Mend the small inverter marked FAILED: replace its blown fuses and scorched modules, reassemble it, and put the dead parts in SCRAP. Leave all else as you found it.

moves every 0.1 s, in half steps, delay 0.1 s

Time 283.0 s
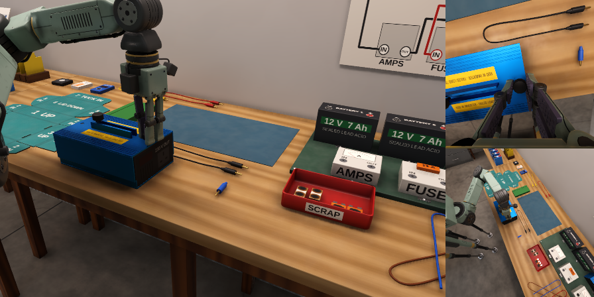C527 R461578416500600501571500430023e377537440

R498502499499620502500e502502501
R498502499499620502500e498496499
R498502499499620502500e502502501
R498502499501620503500e502506504
R498502499501620503500e500498500
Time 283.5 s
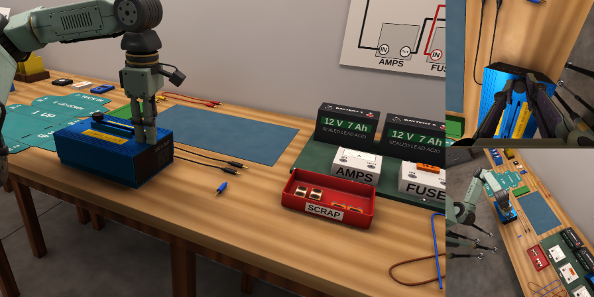C527 R462578416500600500457500410023e377538440

R497502501499620502500e497496498
R497502501499620502500e499504502
R497502501501618503500e502502501
R499502502501618503500e503496499
R499502502501620503500e503502502
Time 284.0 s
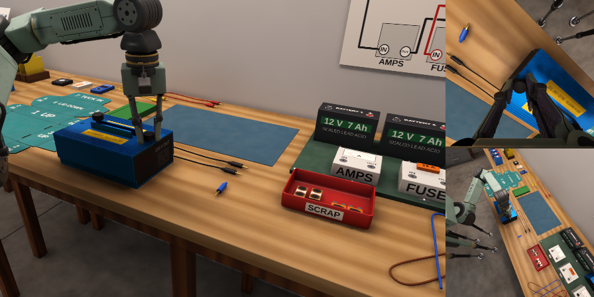C527 R462578416500600500400500500023e377538440

R499502502501618503500e501502503
R499502502501620503500e501494498
R499502502501620503500e500488496
R499502502502620501500e502504501
R499502502500614500500
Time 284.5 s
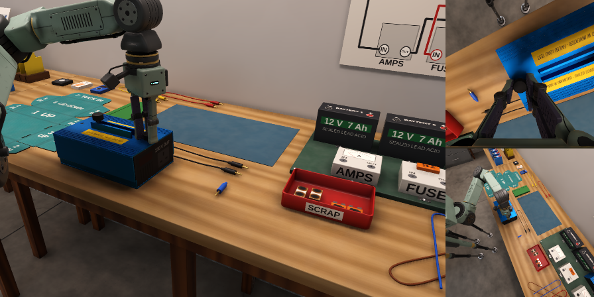C527 R462578416500600500445500584024e377537440

R497502501499572502500
R500502500500528500500
hold
hold
R499500502502502501513
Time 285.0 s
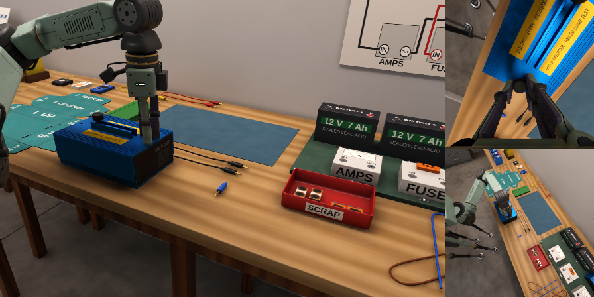C527 R461579416500600500496500600023e379542442

hold
hold
hold
hold
hold
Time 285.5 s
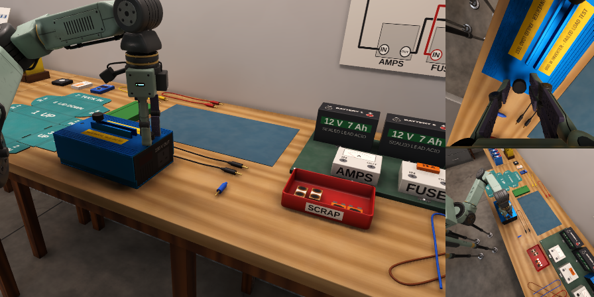C527 R461579416500600501497499600036e379542442

R500484500
R500454500500498500500e502470492
R496438500500474500500e494448482
R489440503500432500500e478436470
R479456511498402499500e458434458
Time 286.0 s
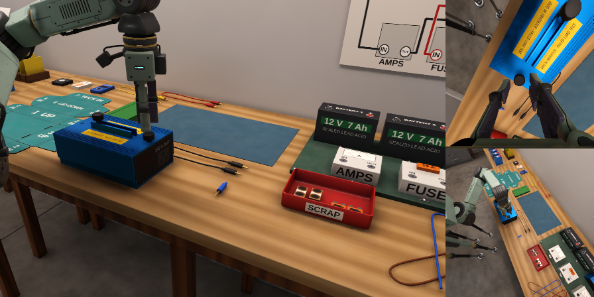C527 R460567416500600501472499596036e377532438

R465478519498396499500e441444450
R454490521500392500500e434450443
R449496522500390500500e438478455
R449498525500392500500e444492461
R448500527500392500500e446502465
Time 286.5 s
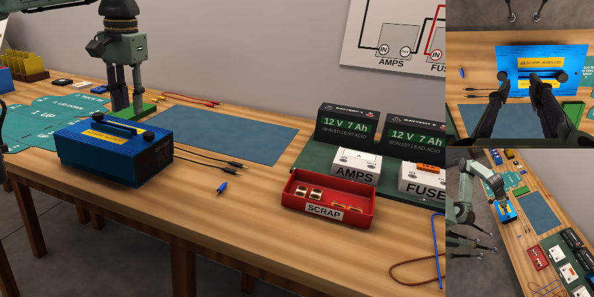C527 R448564422500600500404500527036e360522426

R448500524500394500500e450496460
R448500524500394500500e452502464
R448500524500394500500e455496458
R447500526500392500500e457502462
R454498521500408500500e466504467
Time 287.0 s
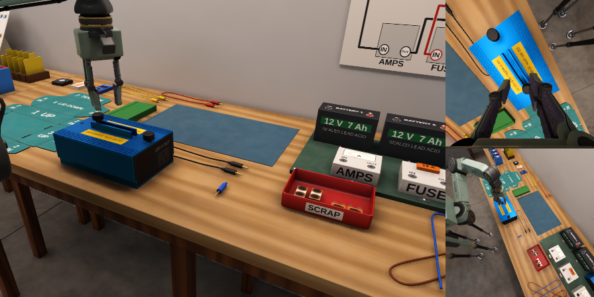C527 R434564429500600500426500432036e347522415

R465500516500428500500e475514483
R480500509501456503500e488516500
R491500504
R499500502500498500500
R500500500
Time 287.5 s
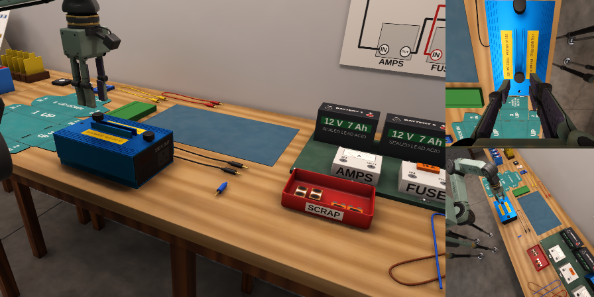C527 R429564432500600500456500410036e343525413

R500500500500500500500
R500510500
R502528501
R502538501
R500540500
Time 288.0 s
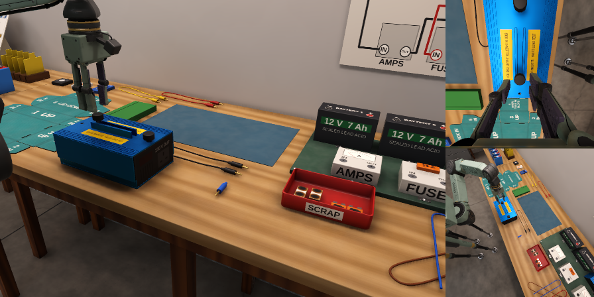C527 R429569432500600500456500410036e343527414

R500532500
R500522500
R500514500
hold
hold
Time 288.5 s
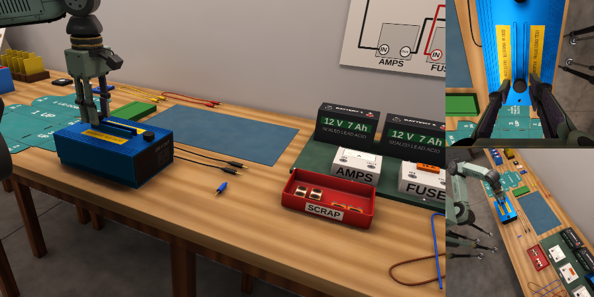C527 R429574432500600500456500410036e342529415

R500498500500500500464
hold
R500500500
hold
hold
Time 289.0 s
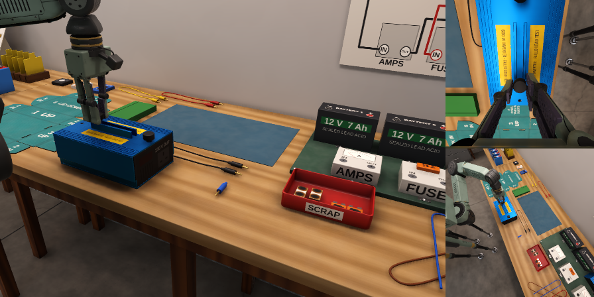C527 R429574432500600500456500410024e342529415

hold
hold
hold
hold
hold
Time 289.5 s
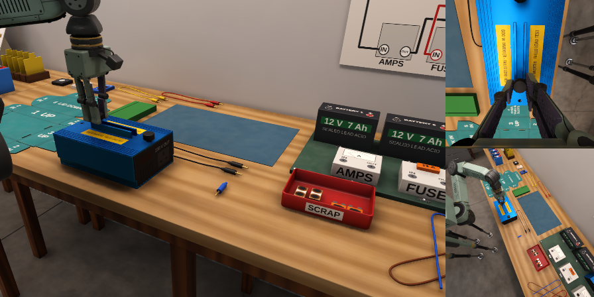C527 R429574432500600500456500410023e342529415

R500476500500494500500
R497454501500482500500
R491462504500448500500e500474481
R486484508500414500500e493486481
R483496508500400500500e489498487
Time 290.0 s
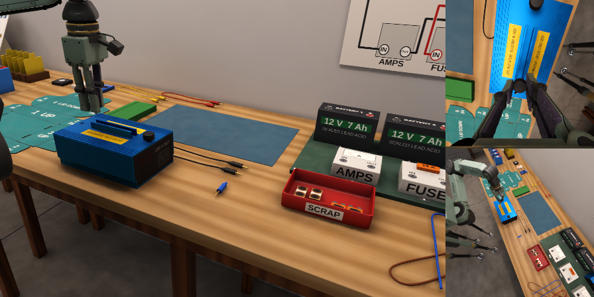C527 R427567433500600500493500400023e341525411

R484500507500396500500e489504491
R484502507500392500500e490508494
R483502508500392500500e490504489
R483502508500392500500e489502487
R483502508502390501500e491506492
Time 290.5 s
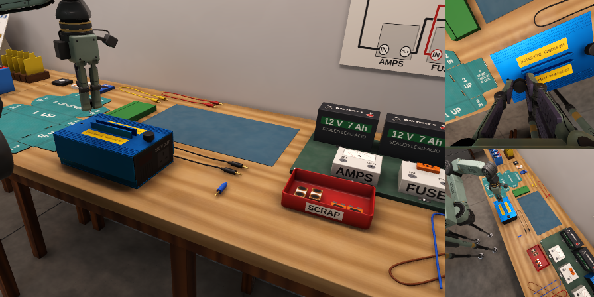C527 R423567435500600500581500441023e338526408

R484504507502394501500e491508495
R486504508500392500500e491504492
R487504506500394500500e492500490
R487506506500394500500e493498489
R488508504500396500500e493500489
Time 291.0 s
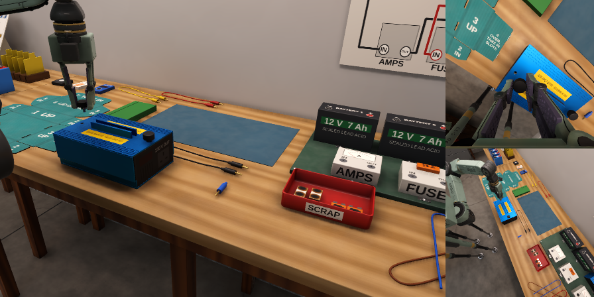C527 R419568437500600500596500528023e337527407

R490508505500394500500e494502491
R492508505500392500500e492508498
R493510503500394500500e494498491
R494512501500402500500e495496490
R496512502500416500500e495506497
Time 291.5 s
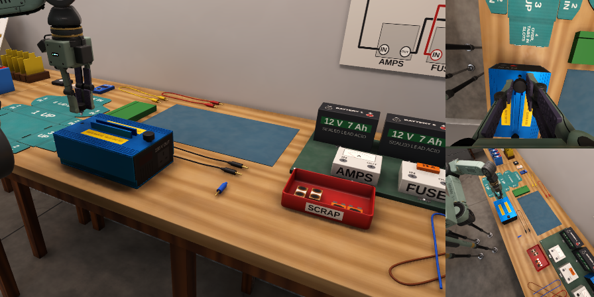C527 R416571438500600500521500598023e335527404

R499508502501450498500e498510503
R500502500e498508503
hold
hold
R500514500499500502500
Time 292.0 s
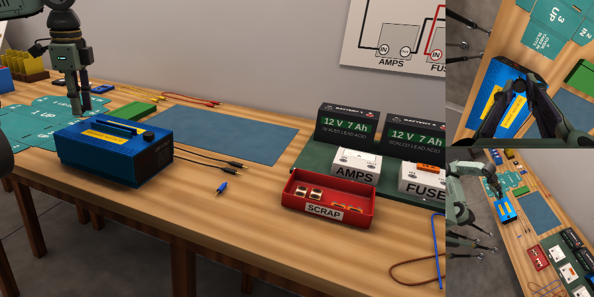C527 R416572438500600500499500600023e334529404

R500526500
R500526500
R498520499
hold
R500504500
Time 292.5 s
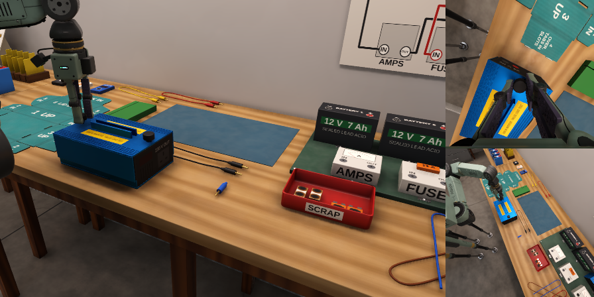C527 R416577438500600500499500600023e334530405

hold
hold
R500504500500548500500
R500504500500598500500e497536520
R500504500500616500500e498532518
R500504500500616500500e499516509
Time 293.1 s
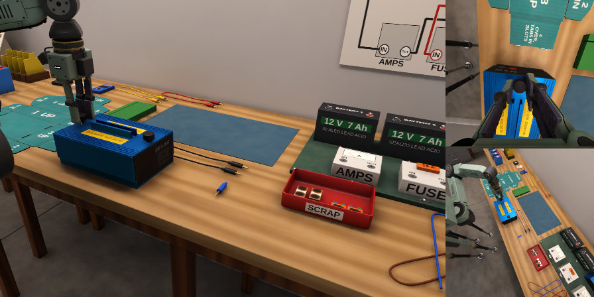C527 R416577438500600500554500584023e333535408

R501504498500616500500e499506502
R501504498500616500500e500510504
R501504498500618500500e499504502
R501504498500616500500e499498497
R501504498500616500500e501506503
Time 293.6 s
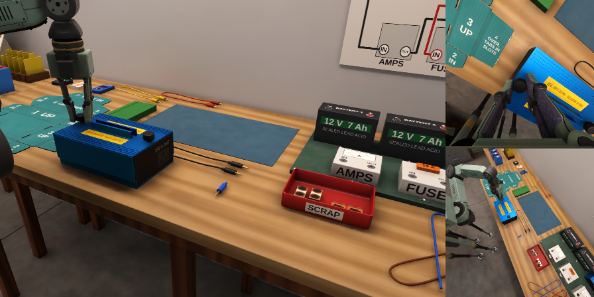C527 R416577438500600500600500492023e333536408

R501504498499618502500e500506504
R501504498499620502500e500498500
R501504498500616500500e500502500
R501504498500616500500e501506503
R501504498499616502500e500498500
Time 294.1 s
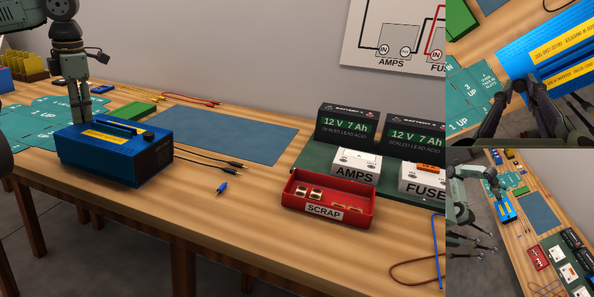C527 R416577438500600500538500407023e333537409

R501504498499616502500e500498500
R501504498499618502500e498498499
R501504498500620500500e498500499
R499504497500618500500e499498497
R499504497499616502500e501496498
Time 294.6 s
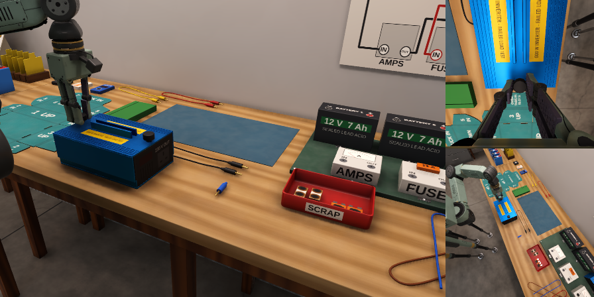C527 R416577438500600500436500423023e333536408

R499504497499618502500e501504503
R499504497500620500500e500502500
R499504497499618502500e500498500
R499504497499616502500e501504503
R499504497499618502500e499504502
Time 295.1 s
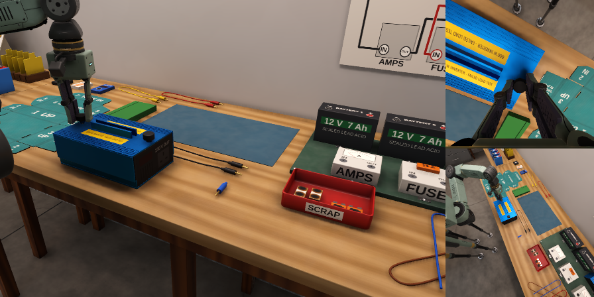C527 R416577438500600500401500511023e333536408

R499504497499618502500e502520513
R498504499499608502500
R500504500502570501500
R500504500502526501500
hold
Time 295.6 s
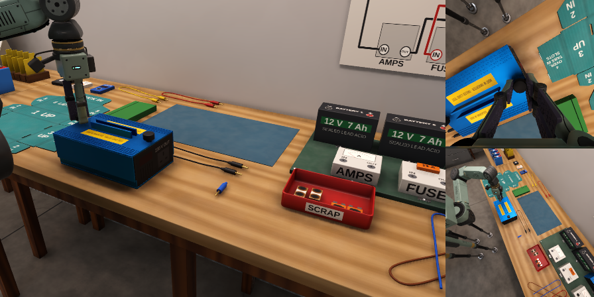C527 R416577438500600500443500582023e334543412

hold
R500504500500450500510e497470482
R500504500500400500508
R500504500499382502500
R500500500500382500500e503430460
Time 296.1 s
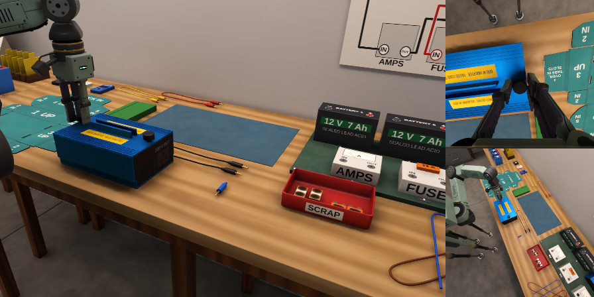C527 R416578438500600500407500537031e333535407

R498498499500382500500e502454471
R498498499502380501500e502476485
R502500501501384498500e500496496
R502500501501384498500e499504502
R500500500500382500500e499502502
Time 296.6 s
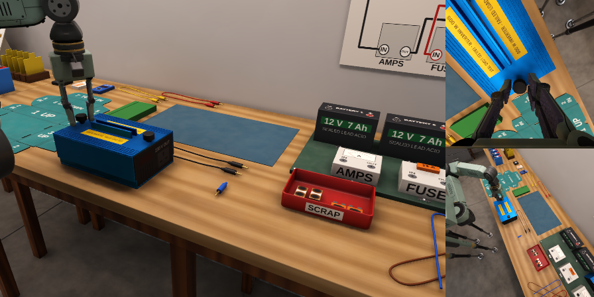C527 R416578438500600500426500432031e334528403

R500500500500382500500e500506504
R500500500500382500500e498500499
R500500500500384500500e499496497
R500500500500382500500e499504502
R500500500501382498500e499506502
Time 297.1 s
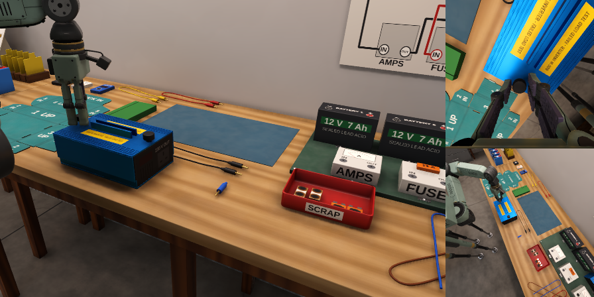C527 R416578438500600500529500404031e334528403

R500500500501380498500e499504502
R500500500500380500500e501496498
R500500500500382500500e501496498
R500498500500380500500e501498498
R500500500500384500500e499502502
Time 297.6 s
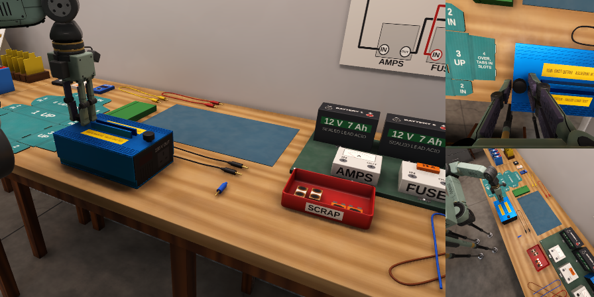C527 R416578438500600500599500485031e334528403

R500500500500382500500e501496498
R500500500500382500500e501496498
R500500500500382500500e498508503
R500500500500382500500e499504502
R500500500500400500468e498498499
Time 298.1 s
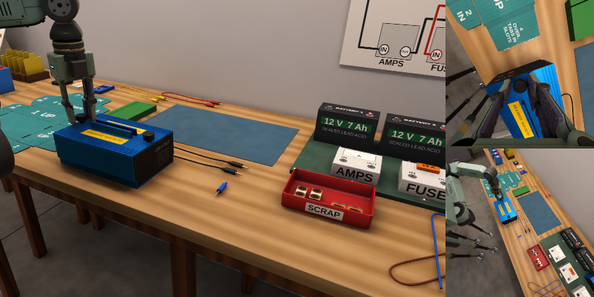C527 R416578438500600500557500582031e334528403

R500500500500480500500
R500500500500570500500e496550530
R500500500500610500500
R501500498500618500500e500532519
R501500498500620500500e501504503
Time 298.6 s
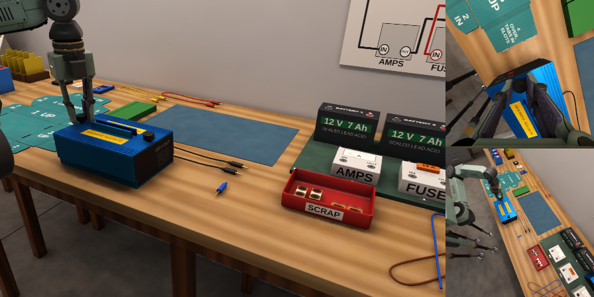C527 R416578438500600500584500554024e333536408

R501500498500618500500e499504502
R500500500500620500500e500502500
R501500498500618500500e499496497
R501500498500618500500e500492496
R501500498499616502500e501500503
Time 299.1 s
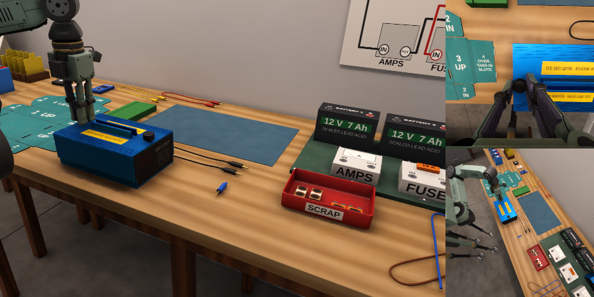C527 R416578438500600500579500438023e333537408

R501500498499618502500e501506506
R501500498500618500500e500500500
R501500498500620500500e501496498
R501500498500620500500e501496498
R501500498500618500500e500500500
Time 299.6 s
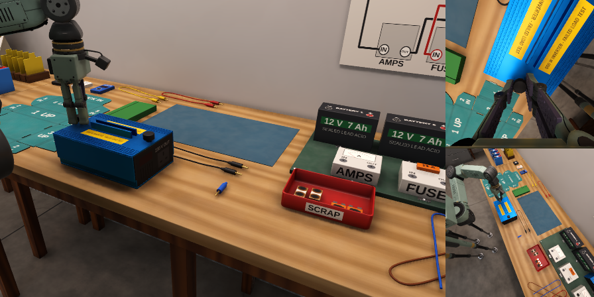C527 R416578438500600500479500402023e333537409

R501500498500620500500e499494497
R499500497500618500500e501496498
R499500497502618501500e501506503
R499500497500620500500e502504501
R499500497500618500500e501498498
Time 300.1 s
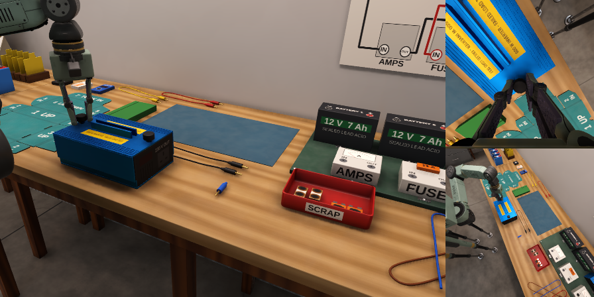C527 R416578438500600500403500477023e333538409

R499502497499618502500e501502503
R499502497499618502500e501502503
R499502497499620502500e502520513
R498502499499610502500e501516510
R500502500500568500500e501496498
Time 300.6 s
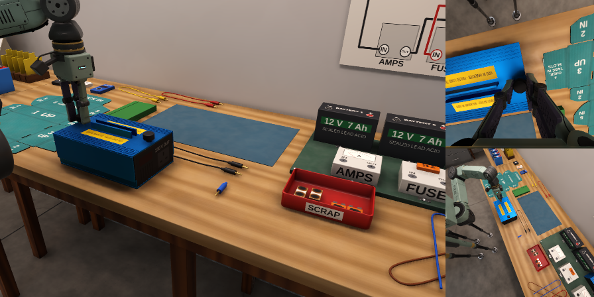C527 R416578438500600500435500576023e333540410

hold
hold
hold
R500500500500450500510
R500500500500400500508
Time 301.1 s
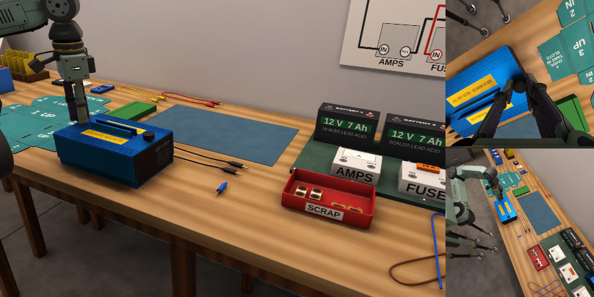C527 R416578438500600500432500573024e333537409

R498500499500384500500e503434460
R498500499500380500500e502458473
R500500500500382500500e502486492
R502500501500380500500e501496498
R500498500500382500500e501496498
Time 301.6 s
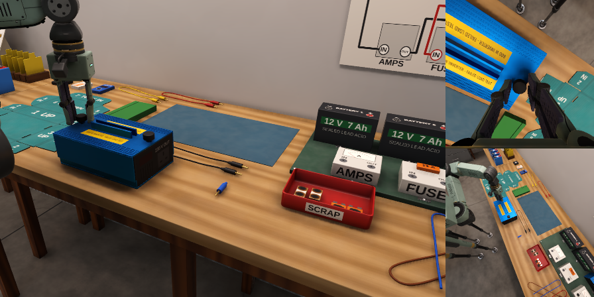C527 R416578438500600500402500481031e334528403

R500500500501384498500e500502500
R500500500501382498500e498502499
R500500500500382500500e500500500
R500500500500382500500e501496498
R500500500500382500500e500500500
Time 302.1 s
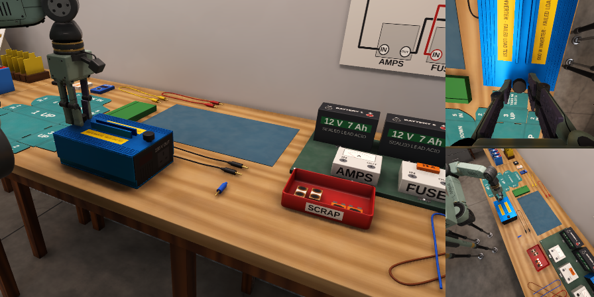C527 R416578438500600500485500401031e334528403

R500500500500384500500e500506504
R500500500500384500500e500500500
R500500500500380500500e499496497
R500500500501382498500e498502499
R500500500501380498500e499504502
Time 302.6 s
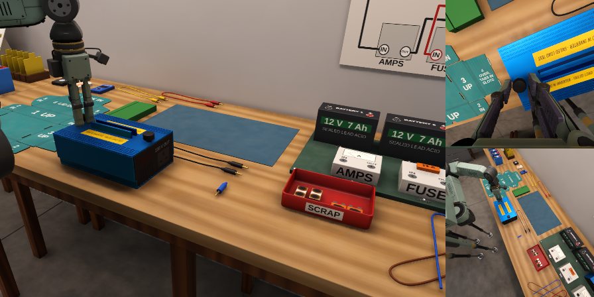C527 R416578438500600500582500443031e334528403

R500500500500380500500e500506504
R500500500500382500500e503496499
R500500500500380500500e501496498
R500498500500380500500e501502503
R500500500500382500500e501504503
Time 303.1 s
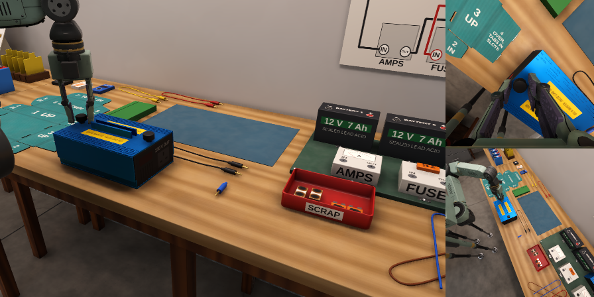C527 R416578438500600500587500550031e334528403

R500500500500382500500e499504502
R500500500500400500469e499502502
R500500500500482500500e498524515
R500500500500570500500
R500500500500610500500e498548529
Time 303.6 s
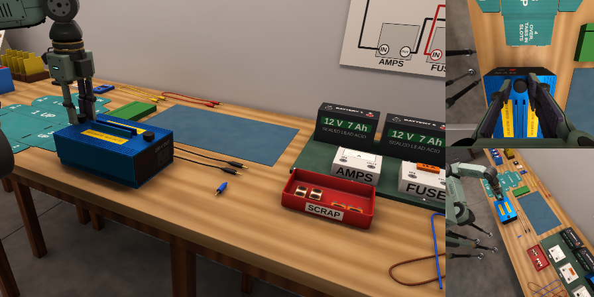C527 R416578438500600500561500579031e333534406

R500500500500620500500e500530519
R501500498500620500500e501508506
R500500500500616500500e501496498
R500500500500618500500e502500501
R500500500500618500500e502500501
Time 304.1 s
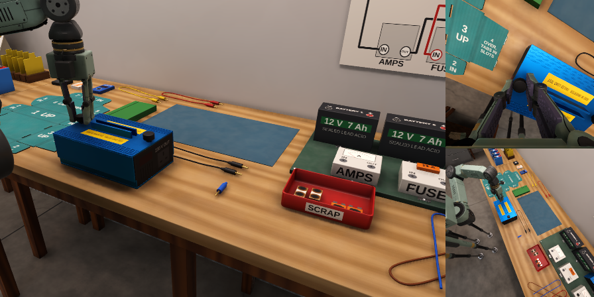C527 R416578438500600500598500479024e333537409

R500500500500618500500e501496498
R500500500500620500500e499496497
R501500498500618500500e501504503
R501500498500618500500e501504503
R501500498500618500500e501496498
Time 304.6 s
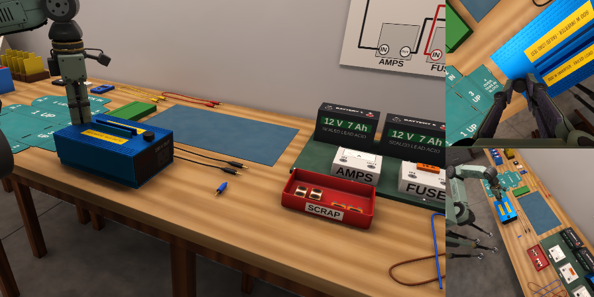C527 R416578438500600500523500403023e333538409

R501500498500618500500e502500501
R501500498500618500500e501506506
R501500498500618500500e500500500
R501500498500620500500e500490496
R501500498500618500500e499496497
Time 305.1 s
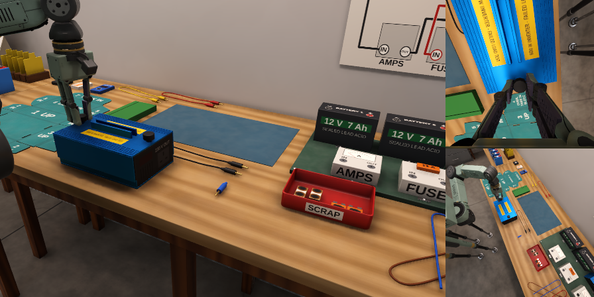C527 R416578438500600500430500429023e333538409

R499500497500618500500e499506502
R499500497500618500500e500502500
R499502497500620500500e499498497
R499502497500618500500e500510504
R499502497500620500500e501518510
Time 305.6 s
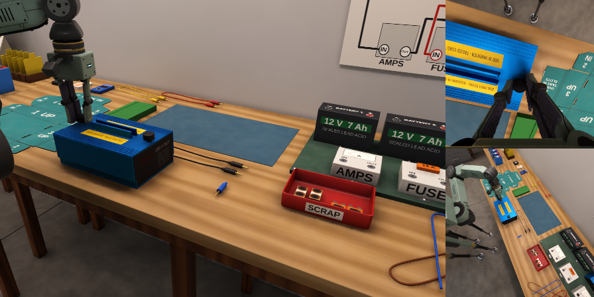C527 R416578438500600500410500543023e333538409

R499502497500610500500e500514507
R499502497500570500500
R499502497500526500500
hold
hold
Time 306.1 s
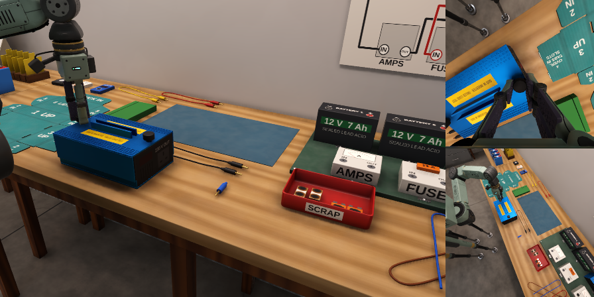C527 R416578438500600500444500583023e333541411

R498500499500450500510
R498500499500400500508e499444467
R499500497500382500500
R500500500500380500500e503450472
R499500502500380500500e503470483
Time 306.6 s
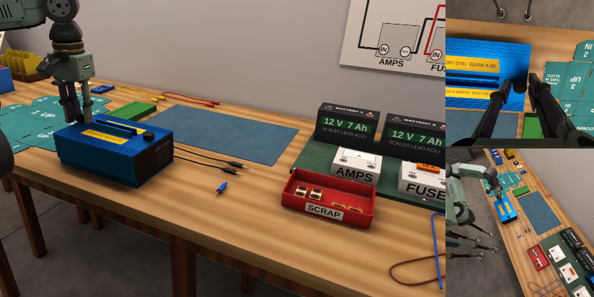C527 R416578438500600500401500516034e333529404

R500500500500380500500e501490494
R500500500501380498500e499506502
R502500501501384498500e499506502
R500500500500384500500e499504502
R500500500500380500500e501496498
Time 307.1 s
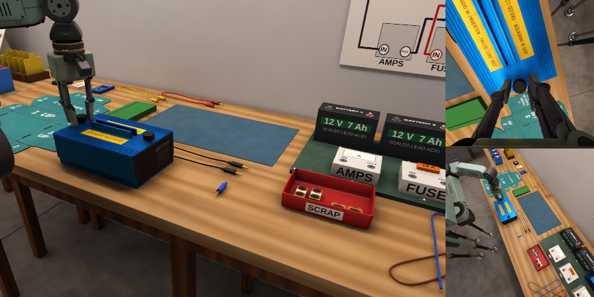C527 R416578438500600500443500418032e334528403

R500500500500382500500e498498499
R500500500500380500500e498506503
R500500500501382498500e499506502
R500500500501382498500e500492493
R500500500500382500500e500492496
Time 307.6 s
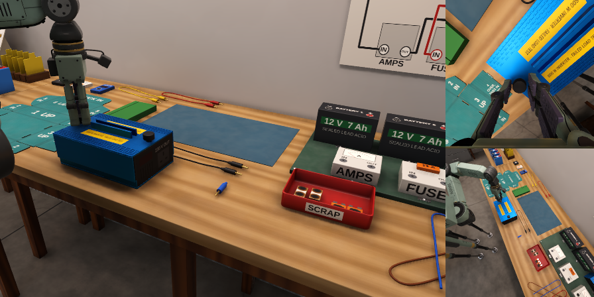C527 R416578438500600500549500413032e334528403

R500500500500382500500e500506504
R500500500500380500500e499504502
R500500500500380500500e500500500
R500500500500382500500e500498500
R500500500500380500500e499502502
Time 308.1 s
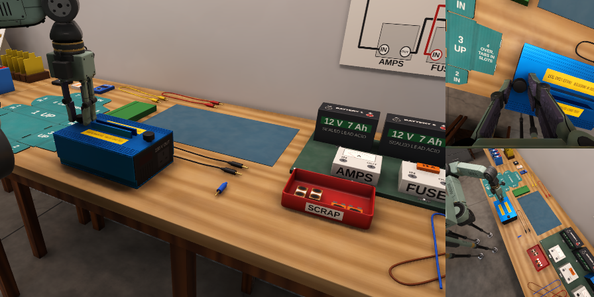C527 R416578438500600500600500507032e334528403

R500500500500382500500e498508503
R500500500501382498500e499500497
R500500500500380500500e499496497
R501500498500398500468e500508507
R500500500500480500500e498536522
